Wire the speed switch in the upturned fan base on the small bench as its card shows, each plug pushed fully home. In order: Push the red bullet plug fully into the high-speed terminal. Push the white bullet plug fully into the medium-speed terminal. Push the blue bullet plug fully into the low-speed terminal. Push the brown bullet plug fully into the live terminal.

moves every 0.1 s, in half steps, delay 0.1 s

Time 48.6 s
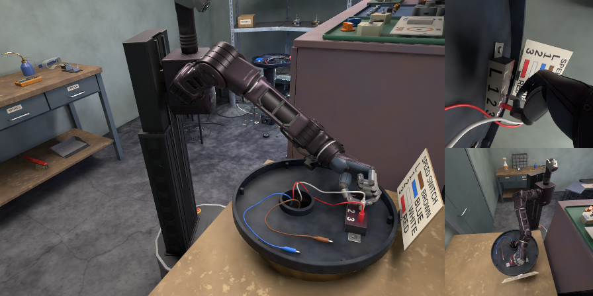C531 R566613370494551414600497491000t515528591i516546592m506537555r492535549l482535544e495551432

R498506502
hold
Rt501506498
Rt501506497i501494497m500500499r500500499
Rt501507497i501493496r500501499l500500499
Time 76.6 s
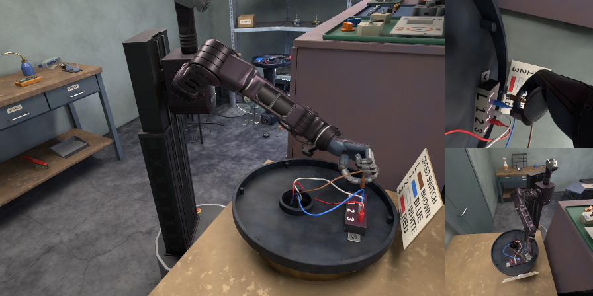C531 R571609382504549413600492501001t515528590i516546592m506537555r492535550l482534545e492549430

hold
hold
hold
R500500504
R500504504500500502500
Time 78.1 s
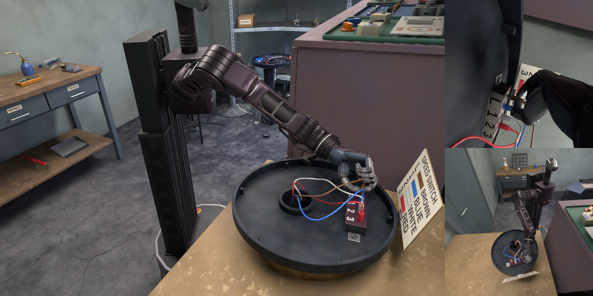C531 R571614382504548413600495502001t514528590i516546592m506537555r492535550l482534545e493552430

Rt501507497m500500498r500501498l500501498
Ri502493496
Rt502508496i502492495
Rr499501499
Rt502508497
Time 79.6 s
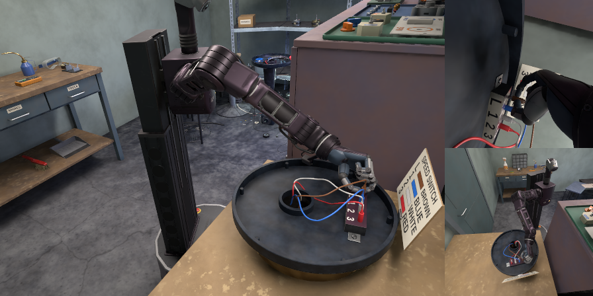C531 R571614383504548413600495502000t514529591i519546592m506537553r491536547l482535543e493552430

hold
hold
hold
Rt503509495i498492494
hold
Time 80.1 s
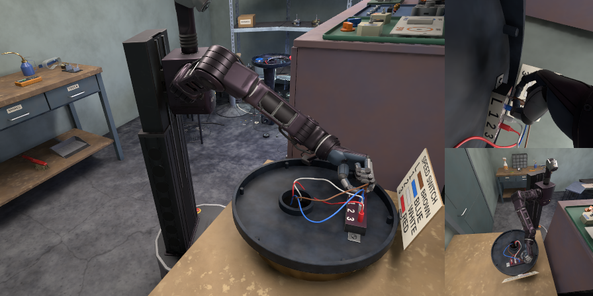C531 R571614383504549413600495502000t515529591i520545592m506537553r491536547l482535543e493552430

Rt502505497i497496497m500500499
R500494502t499502499i499499500m499500500
R500486504t499503499i500498500m500500501
R500474504502502498500t499504499i501497499m500500501
R500466502505506494500t500505498i501496498m500501500
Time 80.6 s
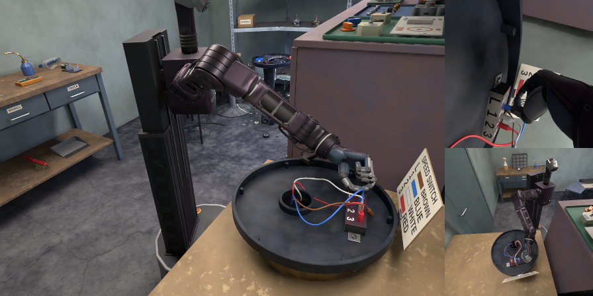C531 R571613383504549413600494502000t516532589i517542590m505537553r491536547l482535543e493551430

R498456500512520479500t500506498i500495498m500500499
R496450498519536464500t500506497i500494497m500500499
R494462495517534465500t500502500i500498500m500500498r500500499l500501499
R494482497510520481500m500500501r500500501l501500500
Ri500499499m500500503r500499502l501499501
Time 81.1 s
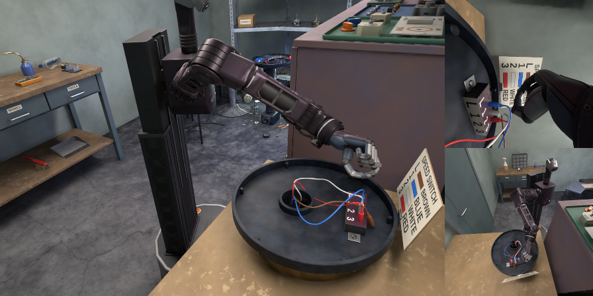C531 R570604382498559419595475479000t515532590i517541591m505538552r491536547l482536543e491548431

R500498502500500500500t500502499m500499504r500499503l501498502
Rl500499502
Rm500499502
R498498502500500500500m500500501r500500501l500500501
R494494499504506498500t500499499i500502500m500500502r500500501l500500501
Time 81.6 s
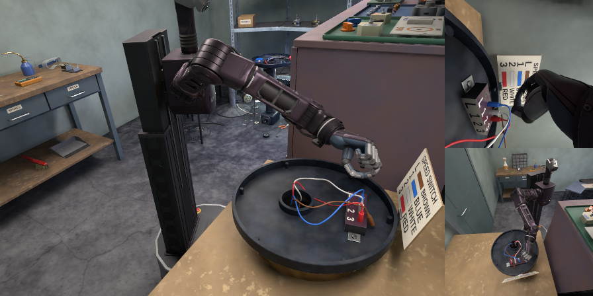C531 R570604382498559419594475479000t515533590i517542591m505537557r491535550l482534545e491548431

R490488495509514495500t500493501i499509501m500500504r500500502l501499502
R481474488517526490500t499489501i498515501m500500505r500501503l501499503
R470466481528538485500t499489501i497514501m500500504r500499505
R462468476534548481500t500493500i498509500r500498503l500499502
R460480474534552481500r500498502
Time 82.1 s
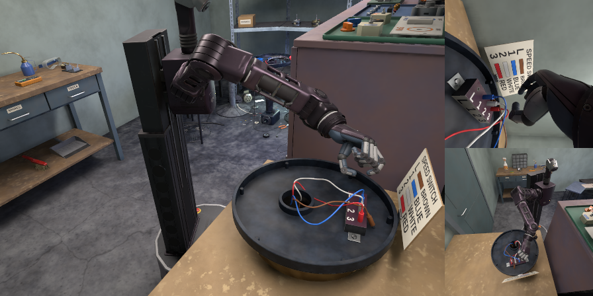C531 R565599378487571431585472456011t514522591i515556592m505537562r491535554l482533548e490546432

R460494472536554481500l500500501
R458504472536554481500
R456510472536552479500
R456512472536552479500l500500501
R456514474536552481500
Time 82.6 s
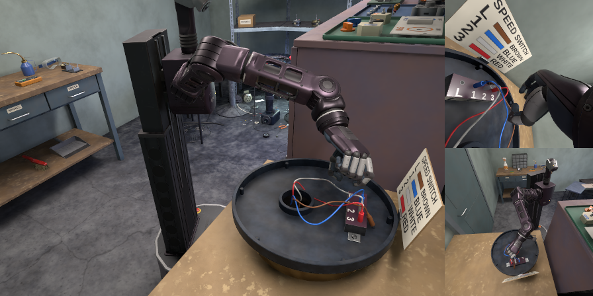C531 R553601371477593470547484413014t514521591i514558592m505537562r491533555l482533550e491548431

R458512474534550483500
R466510481525538486500
R477506488517526490500
R486502495509514495500
hold
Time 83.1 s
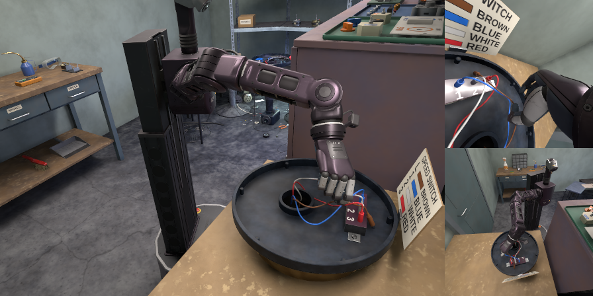C531 R546603367483598497518500402014t514521591i514558592m505537562r491533555l482532550e492553429

hold
hold
R500502502500500500500
R500506502
R500514504
R498522504
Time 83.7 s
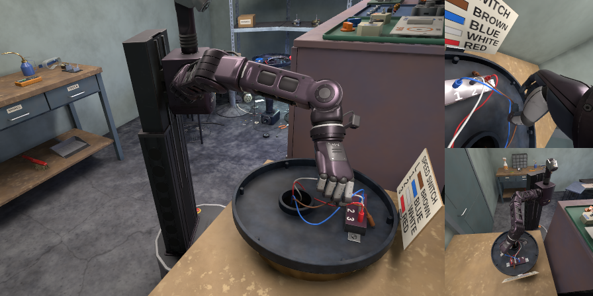C531 R547604367483598497517500401014t514521591i514558592m505537562r491533555l482532550e493553429

R498524504
R498524502
R500518504
R500512504
hold
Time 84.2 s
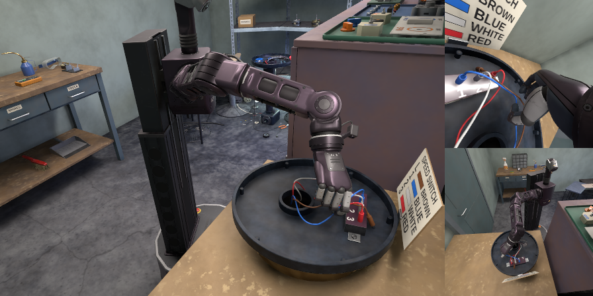C531 R546610367483598497517500401014t514521591i514558592m505537562r491533555l482532550e493555428

hold
hold
Rt500505500i501495500
hold
Ri501495500
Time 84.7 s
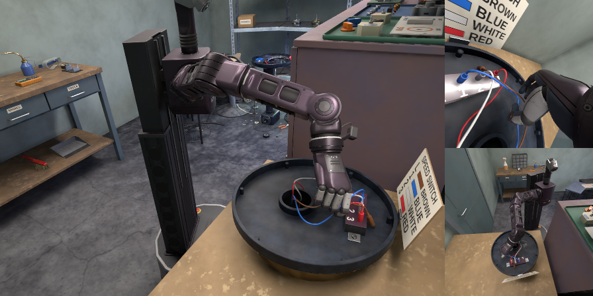C531 R546610367483598497517500401009t514524591i515555592m505537562r491533555l482532550e493555428

Ri500495500
Rt500501500i500495500
Rt500497500i501495500
Rt500496500i501495500
Ri501495500
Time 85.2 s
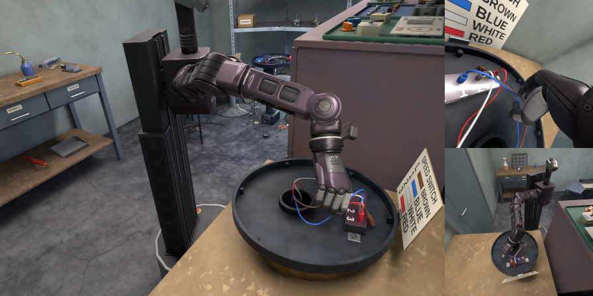C531 R546610367483598497517500401006t514524591i516548592m505537562r491533555l482532550e493555428

Ri500495500
Rt500501500i500499500
Rt500505499i500498499l501500499
Rt500505500i500498500l501500500
Rt500505500
